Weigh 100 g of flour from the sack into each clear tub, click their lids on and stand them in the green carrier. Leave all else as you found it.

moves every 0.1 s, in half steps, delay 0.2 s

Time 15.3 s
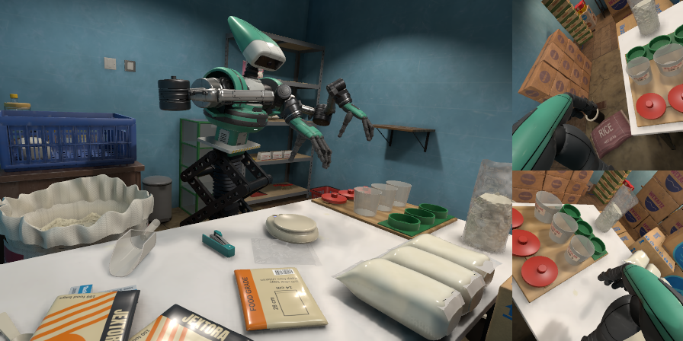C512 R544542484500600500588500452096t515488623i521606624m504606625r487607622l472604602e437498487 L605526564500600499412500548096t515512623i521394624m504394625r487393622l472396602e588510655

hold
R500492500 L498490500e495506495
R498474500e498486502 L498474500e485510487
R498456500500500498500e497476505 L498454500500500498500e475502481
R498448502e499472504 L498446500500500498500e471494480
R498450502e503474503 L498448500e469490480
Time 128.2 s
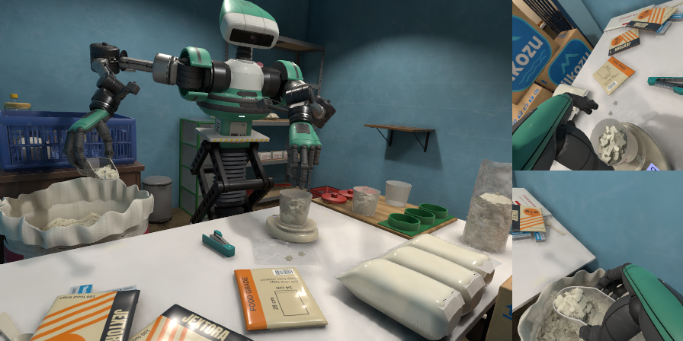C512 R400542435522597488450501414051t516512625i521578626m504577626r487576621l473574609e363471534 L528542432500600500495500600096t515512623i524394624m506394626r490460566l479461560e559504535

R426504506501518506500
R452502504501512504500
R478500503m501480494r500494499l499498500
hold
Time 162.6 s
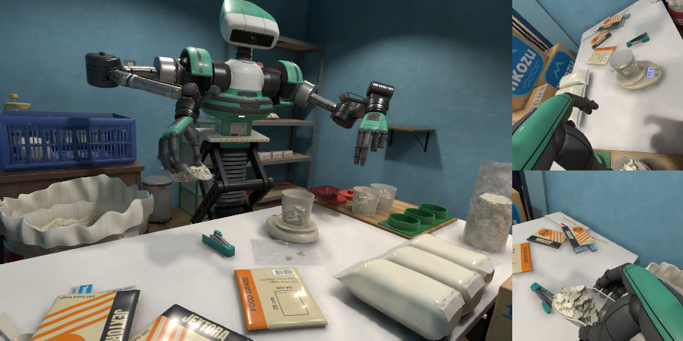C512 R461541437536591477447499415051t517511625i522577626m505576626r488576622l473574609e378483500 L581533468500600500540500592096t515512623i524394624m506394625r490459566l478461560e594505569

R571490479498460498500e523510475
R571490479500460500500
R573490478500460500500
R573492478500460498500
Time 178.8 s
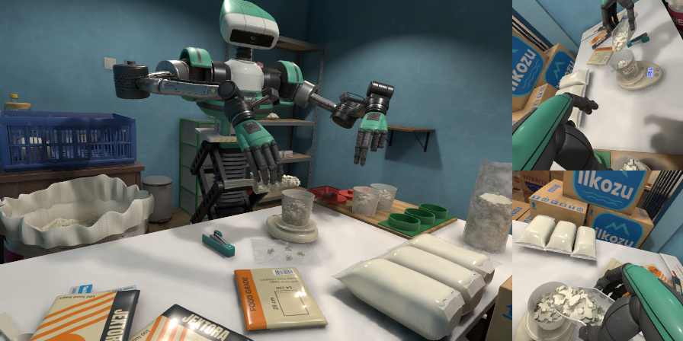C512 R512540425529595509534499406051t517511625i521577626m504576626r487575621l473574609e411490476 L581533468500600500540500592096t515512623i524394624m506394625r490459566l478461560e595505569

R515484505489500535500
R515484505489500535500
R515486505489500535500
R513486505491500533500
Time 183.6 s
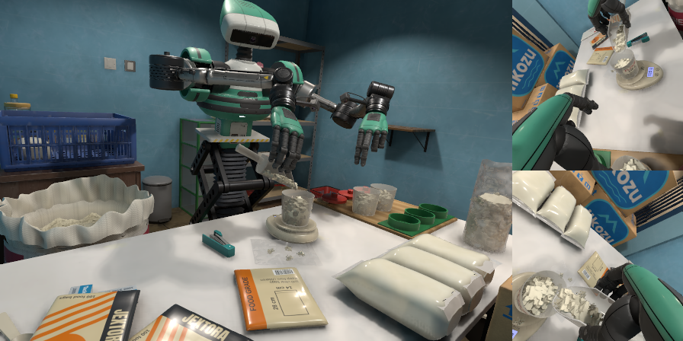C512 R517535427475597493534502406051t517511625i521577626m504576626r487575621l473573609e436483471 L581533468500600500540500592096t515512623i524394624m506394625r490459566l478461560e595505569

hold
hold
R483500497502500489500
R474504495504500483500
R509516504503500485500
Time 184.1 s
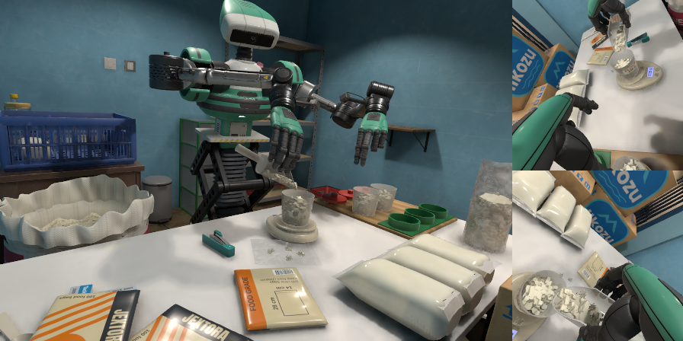C512 R517535427475597493534502406051t517511625i521577626m504576626r487575621l473574609e436483471 L581533468500600500540500592096t515512623i524394624m506394625r490459566l478461560e595505569

R548522516e537510500
R520506506e514498499
R467484489e467488501
R483494496
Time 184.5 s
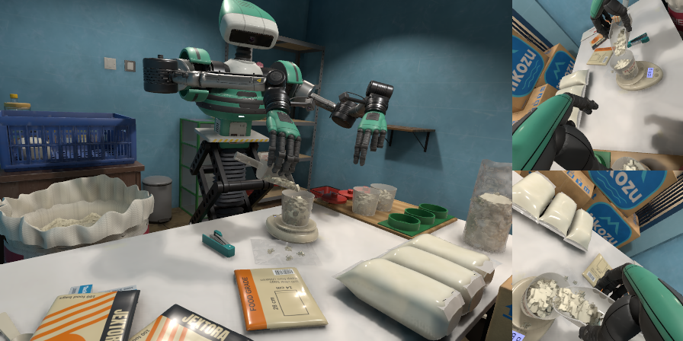C512 R519538428484599495534501406051t517511625i521577626m504576626r487575621l473574609e434485471 L581533468500600500540500592096t515512623i524394624m506394625r490459566l478461560e594505569

R531510512
R513506505
R463484488
R458478486
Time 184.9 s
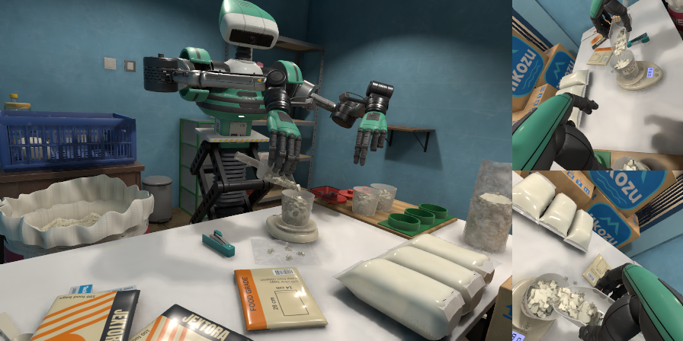C512 R519537428484599495534501406051t517511625i521577626m504576626r487575621l473574609e434485471 L581532468500600500540500592096t515512623i524394624m506394625r490459566l478461560e594505569

R492488500
R511498506
hold
hold
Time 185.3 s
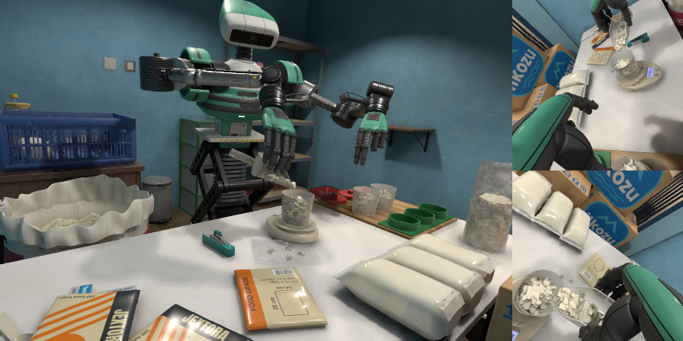C512 R514535426484599495534501406051t517511625i521577626m504576626r487575621l473574609e430484471 L581533468500600500540500592096t515512623i524394624m506394625r490459566l478461560e595505569

hold
hold
hold
hold
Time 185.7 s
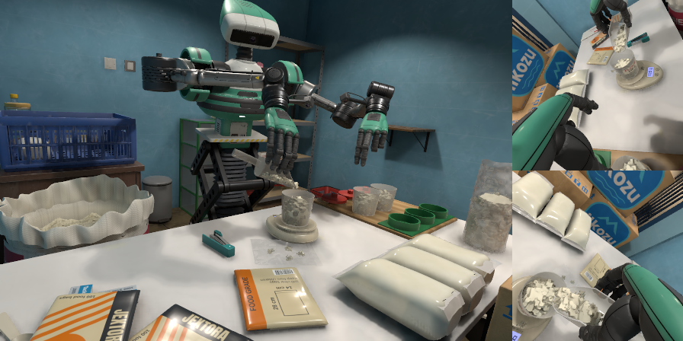C512 R516535426484599495534501406051t517511625i521577626m504576626r487575621l473574609e431484471 L582533468500600500540500592096t515512623i524394624m506394625r490459566l478461560e595505569

hold
hold
R489498496
R487500497
R520514508e520498498
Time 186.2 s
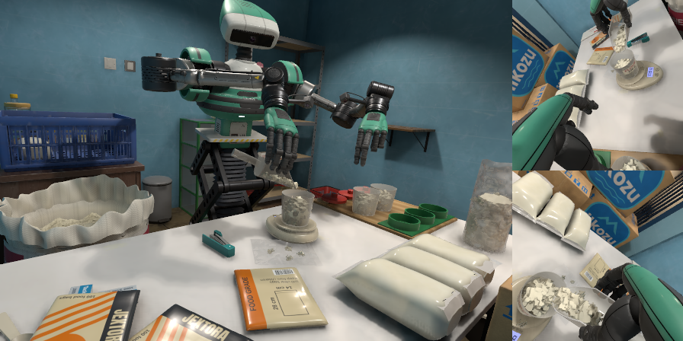C512 R515535426484599495534501406051t517511625i521577626m504576626r487575621l473574609e431484471 L581533468500600500540500592096t515512623i524394624m506394625r490459566l478461560e595505569

R553522517
R518506506
R465484489
R483492496
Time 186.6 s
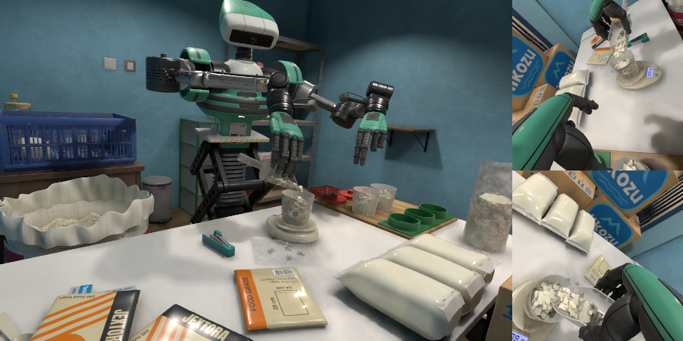C512 R520538428484599495535501406051t517511625i521577626m504576626r487575621l473574609e434484471 L581533468500600500540500592096t515512623i524394624m506394625r490459566l478461560e595505569

R531512512
R516506507
R465482487
R458478486
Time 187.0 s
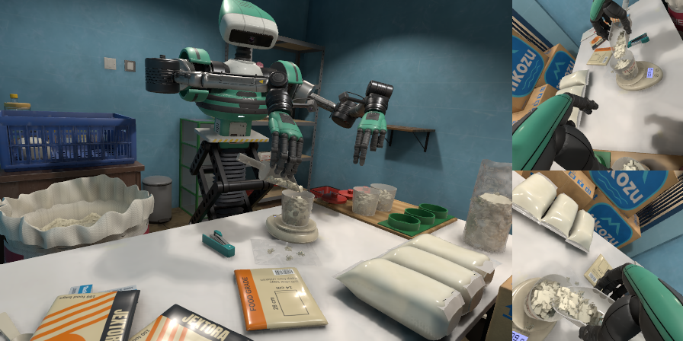C512 R520538428484599495535501406051t517511625i521577626m504576626r487575621l473574609e434485471 L581532468500600500540500592096t515512623i524394624m506394625r490459566l478461560e595505569

R489488498
R509498506
hold
hold
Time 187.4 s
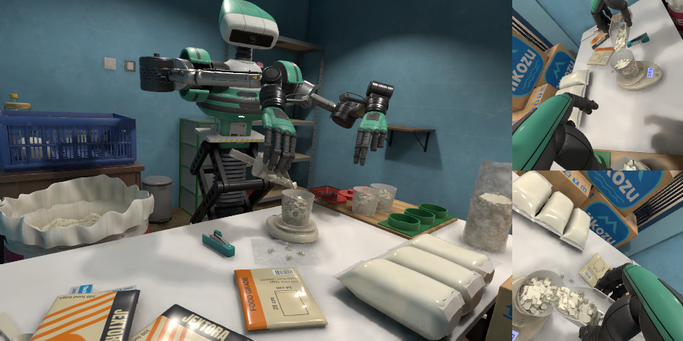C512 R515535426484599495534501406051t517511625i521577626m504576626r487575621l473574609e430484471 L581533468500600500540500592096t515512623i524394624m506394625r490459566l478461560e595505569

hold
hold
hold
hold
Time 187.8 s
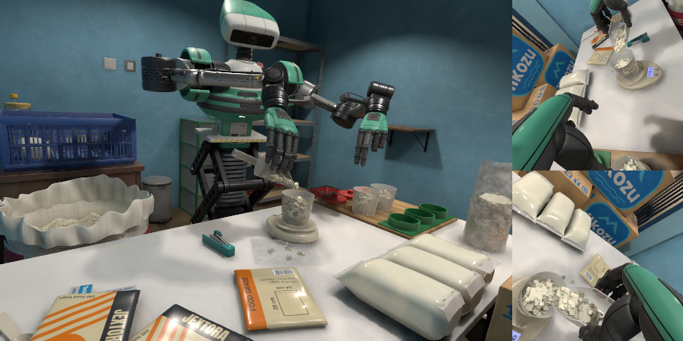C512 R515535426484599495534501406051t517511625i521577626m504576626r487575621l473574609e431484471 L582533468500600500540500592096t515512623i524394624m506394625r490459566l478461560e595505569

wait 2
R495498497499500506500
R496498499499500513500e518488498
R528510508498500511500
R557520518
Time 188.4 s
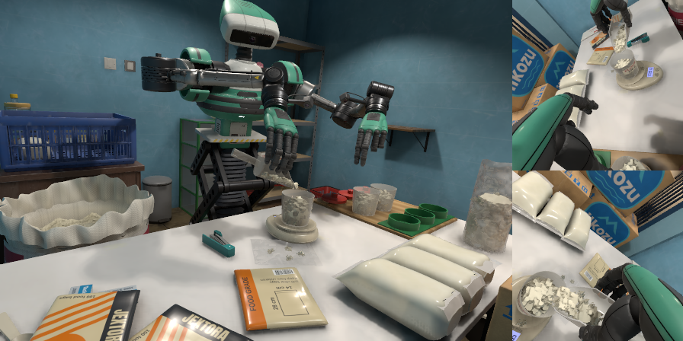C512 R515535426482598495534501406051t517511625i521577626m504576626r487575621l473574609e431484471 L581533468500600500540500592096t515512623i524394624m506394625r490459566l478461560e595505569

R518508506
R461482488
R456476487
R490488500500500500500
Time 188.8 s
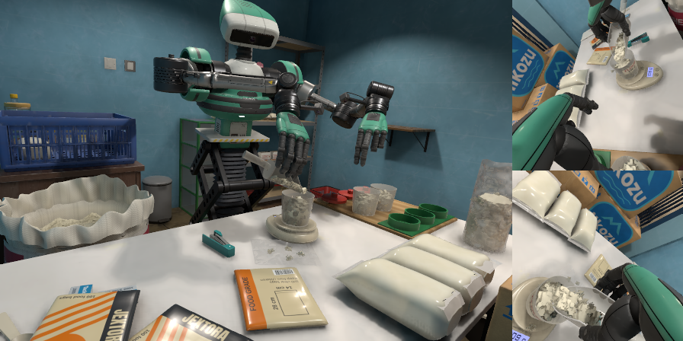C512 R519537427477597494534502406051t517511625i521577626m504576626r487575621l473574609e435484471 L582533468500600500540500592096t515512623i524394624m506394625r490459566l478461560e595505569

R511498506
hold
hold
Rl501498500
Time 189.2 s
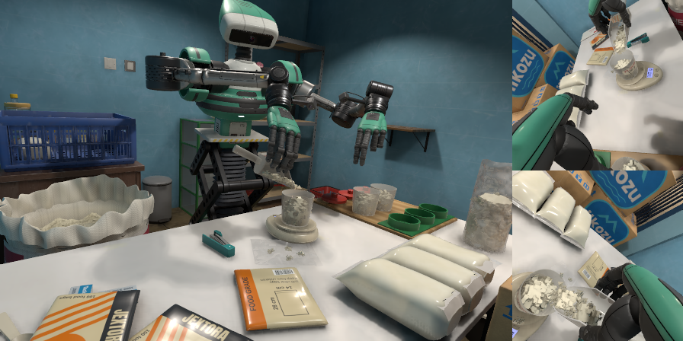C512 R516535427478597494534502406051t517511625i521577626m504576626r487575621l473574609e435484471 L581533468500600500540500592096t515512623i524394624m506394625r490459566l478461560e594505569

hold
hold
hold
hold
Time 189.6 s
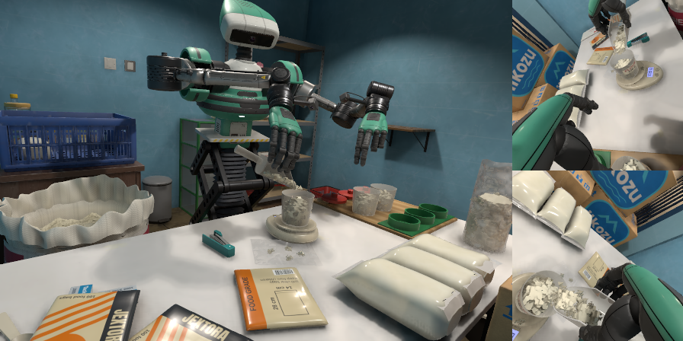C512 R516535427478597494534502406051t517511625i521577626m504576626r487575621l473574609e435484471 L581533468500600500540500592096t515512623i524394624m506394625r490459566l478461560e595505569

hold
R489498496
R487500497
R520514506e520500500
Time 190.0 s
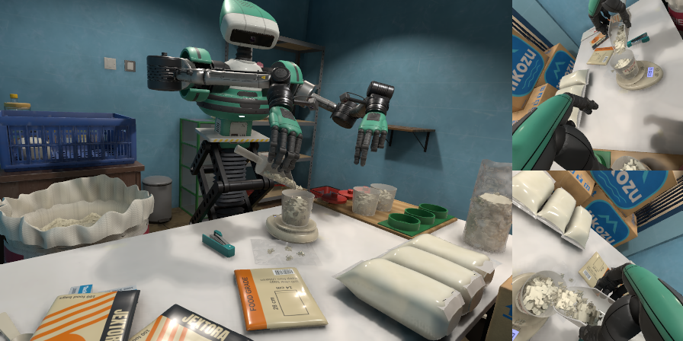C512 R516535427478597494534502406051t517511625i521577626m504576626r487575621l473574609e435484471 L581533468500600500540500592096t515512623i524394624m506394625r490459566l478461560e594505569

R552522515e549504500
R518506506e516498499
R461482490
R456476487l499498500
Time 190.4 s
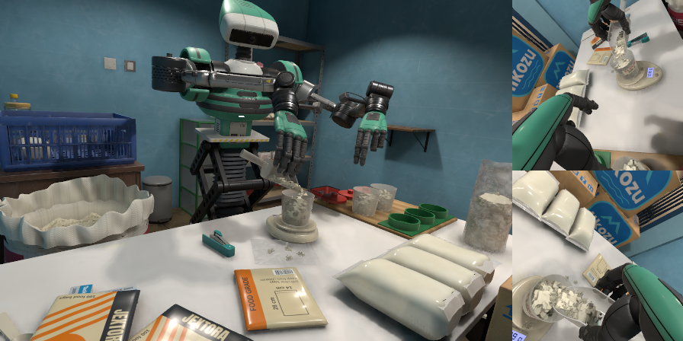C512 R521538428477597494535503406051t517511625i521577626m504576626r487575621l473574609e438484471 L582533468500600500540500592096t515512623i524394624m506394625r490459566l478461560e594505569

R489488498
R511498504
hold
hold
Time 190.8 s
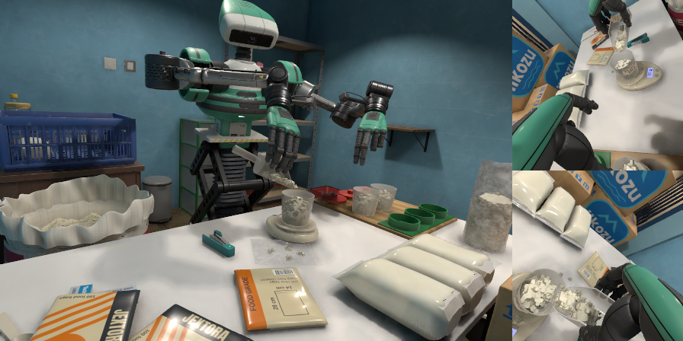C512 R515535427478597494534502406051t517511625i521577626m504576626r487575621l473574609e434483471 L581532468500600500540500592096t515512623i524394624m506394625r490459566l478461560e595505569

hold
hold
hold
hold
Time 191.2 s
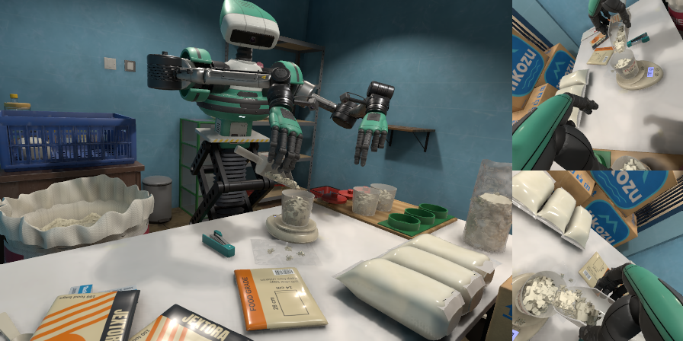C512 R516535427478597494534502406051t517511625i521577626m504576626r487575621l473574609e435483471 L581533468500600500540500592096t515512623i524394624m506394625r490459566l478461560e595505569

hold
hold
R489498498
R487500497
R520514506
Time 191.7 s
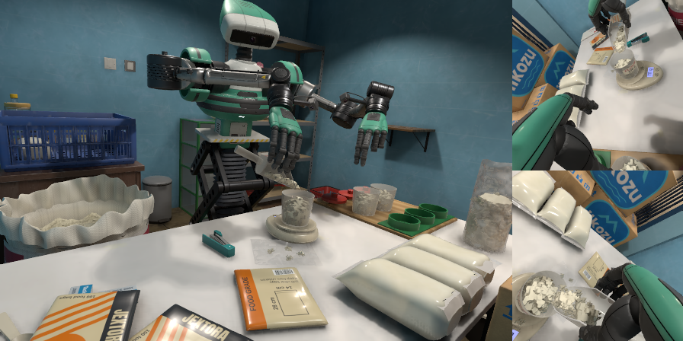C512 R516535427478597494534502406051t517511625i521577626m504576626r487575621l473574609e434483471 L581533468500600500540500592096t515512623i524394624m506394625r490459566l478461560e595505569

R552522515
R518506506
R461482490
R454478487
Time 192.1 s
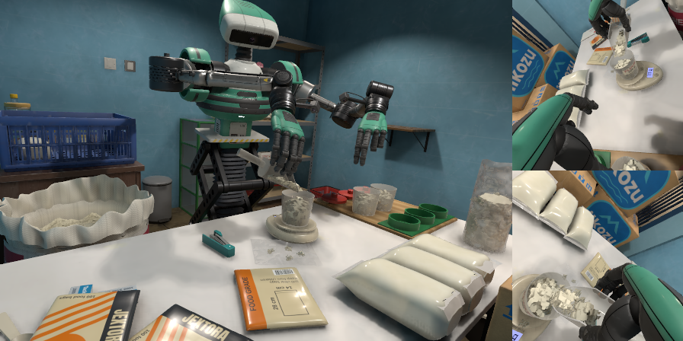C512 R520537428478597494534502406051t517511625i521577626m504576626r487575621l473574609e438484471 L581533468500600500540500592096t515512623i524394624m506394625r490459566l478461560e595505569

R489490498
R511498504m500482494
hold
hold
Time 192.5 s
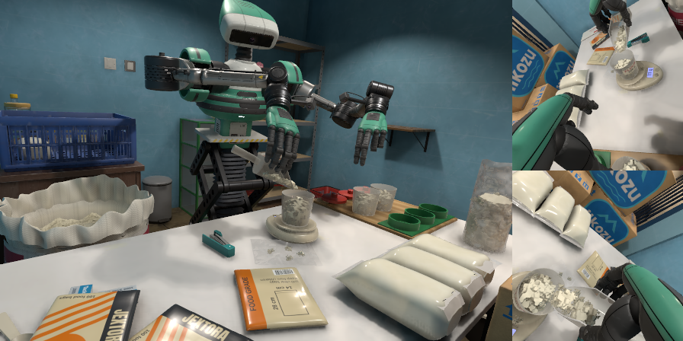C512 R515535426478597494534502406051t517511625i521577626m504576626r487575621l473574609e434484471 L581532468500600500540500592096t515512623i524394624m506394625r490459566l478461560e595505569

hold
hold
hold
hold
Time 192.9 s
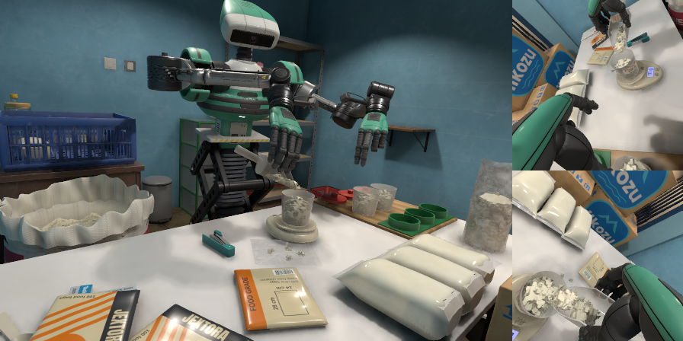C512 R516535427477597494534502406051t517511625i521577626m503576626r487575621l473574609e435484471 L582533468500600500540500592096t515512623i524394624m506394625r490459566l478461560e595505569

hold
hold
hold
R492498500497500505500e500490500
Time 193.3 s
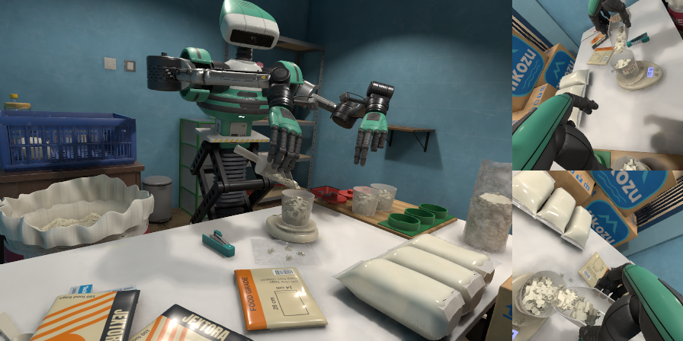C512 R516535427478597494534502406051t517511625i521577626m503576626r487575621l473574609e434484471 L581533468500600500540500592096t515512623i524394624m506394625r490459566l478461560e595505569

R492500500496500509500
R526512509
R555522517
R518506506
R461482488
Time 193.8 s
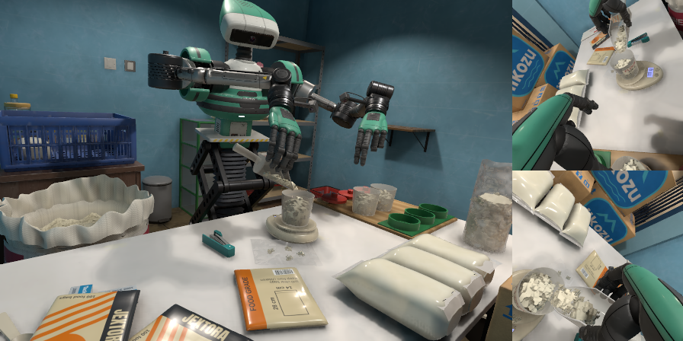C512 R517535427474596492534502406051t516511625i521577626m503576626r487575621l473574609e437483471 L581533468500600500540500592096t515512623i524394624m506394625r490459566l478461560e594505569

R456478487
R489488498
R511496506
hold
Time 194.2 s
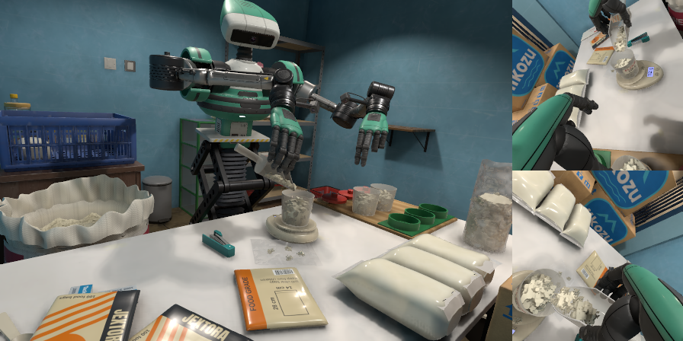C512 R515535426474596492534502406051t516511625i521577626m503576626r487575621l473574609e435483471 L581533468500600500540500592096t515512623i524394624m506394625r490459566l478461560e595505569

hold
hold
hold
hold
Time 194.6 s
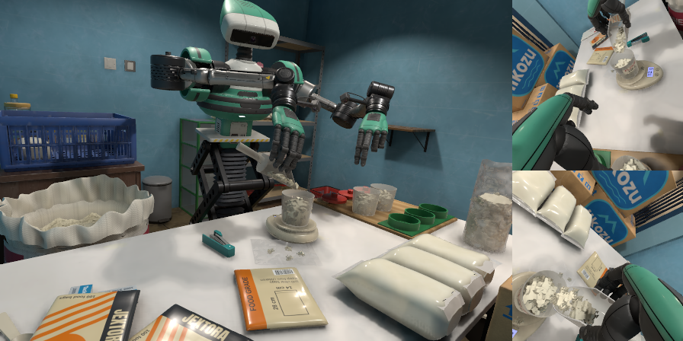C512 R517534427474596492534502406051t516511625i521577626m503576626r487575621l473574609e437483471 L582533468500600500540500592096t515512623i524394624m506394625r490459566l478461560e594505569

R500500500
hold
hold
R489498496
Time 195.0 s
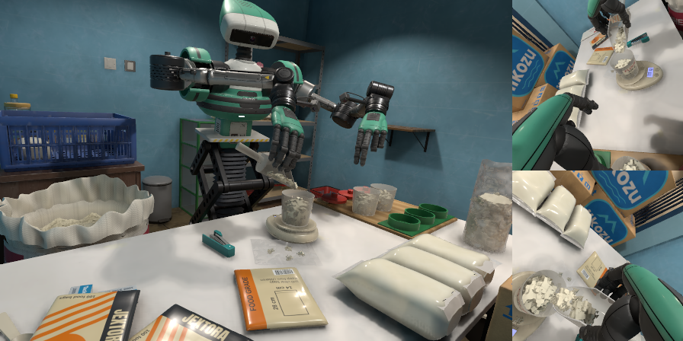C512 R517534427474596492534502406051t516511625i521577626m503576626r487575621l473574609e437483471 L581533468500600500540500592096t515512623i524394624m506394625r490459566l478461560e594505569

R487500497
R520514508e520500500
R553524517e551504501
R518506506
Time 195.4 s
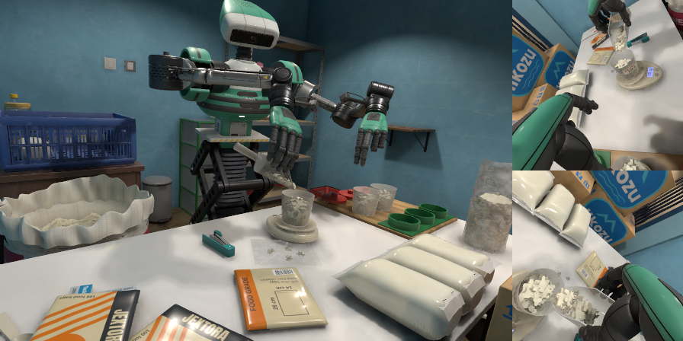C512 R515535426474596492534502406051t516511625i521577626m503576626r487575621l473574609e437483471 L581533468500600500540500592096t515512623i524394624m506394625r490459566l478461560e594505569

R461482488
R456476487
R489488498
R511496506
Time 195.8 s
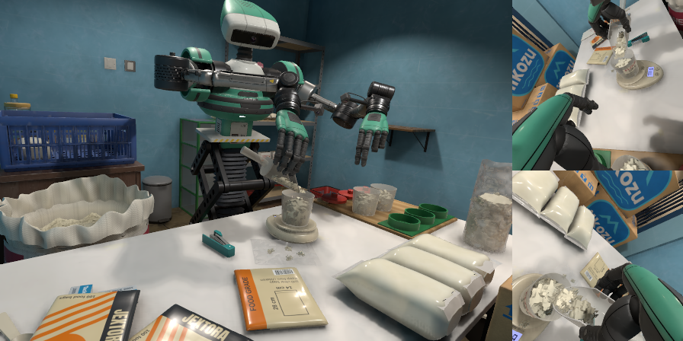C512 R518536427473596492534502406051t516511625i521577626m503576626r487575621l473574609e437483471 L582533468499600500540500592096t515512623i524394624m506394625r490459566l478461560e595505569

hold
hold
hold
hold
